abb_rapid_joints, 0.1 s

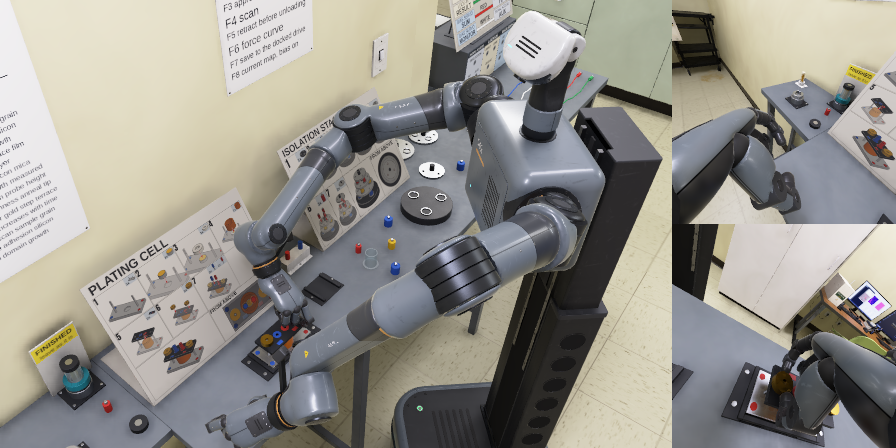R joints 69 28 -78 70 116 -66 -82, 530 30 57, 0 0 -100, -58 81 0, 11, tips 12 27 107, 26 65 109, 6 45 64, -14 43 56. L joints 108 64 -147 98 159 13 30, 637 309 129, 24 -60 -77, -86 -49 12, 23, tips 17 -19 108, 26 -73 109, 6 -44 75, -13 -41 67. Torso joints 754. Base. Camera 505 948 1167, -6 -74 -67, -100 8 0
T_ROB_R: MoveAbsJ [69.4,27.7,-77.8,70.5,115.6,-66.3,-81.8], vmax, fine, tool0;
T_ROB_R: g_MoveTo 11.2;
T_ROB_R: Set_thumb [11.7,27.1,107.2];
T_ROB_R: Set_index [25.6,64.5,108.7];
T_ROB_R: Set_middle [5.6,44.9,63.6];
T_ROB_R: Set_ring [-13.5,42.6,56.4];
T_ROB_L: MoveAbsJ [107.7,63.8,-146.8,98.4,159.0,13.2,29.7], vmax, fine, tool0;
T_ROB_L: g_MoveTo 23.2;
T_ROB_L: Set_thumb [17.4,-18.8,107.5];
T_ROB_L: Set_index [26.4,-73.3,109.3];
T_ROB_L: Set_middle [5.6,-43.6,74.6];
T_ROB_L: Set_ring [-13.1,-40.6,66.9];
Set_torso [754.1];
Set_base [0.0,0.0,0.0];

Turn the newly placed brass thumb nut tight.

T_ROB_R: MoveAbsJ [69.3,27.9,-77.9,70.8,115.6,-66.2,-81.7], vmax, fine, tool0;
T_ROB_R: g_MoveTo 17.8;
T_ROB_R: Set_thumb [13.7,21.1,108.2];
T_ROB_R: Set_index [26.6,70.5,108.7];
T_ROB_R: Set_middle [5.6,44.9,65.6];
T_ROB_R: Set_ring [-13.5,41.5,58.4];
T_ROB_L: MoveAbsJ [107.7,63.8,-146.8,98.5,159.1,13.2,29.7], vmax, fine, tool0;
T_ROB_L: g_MoveTo 23.1;
T_ROB_L: Set_thumb [17.5,-18.7,107.5];
T_ROB_L: Set_index [26.6,-73.3,109.2];
T_ROB_L: Set_middle [5.6,-44.2,74.3];
T_ROB_L: Set_ring [-13.2,-40.6,67.0];
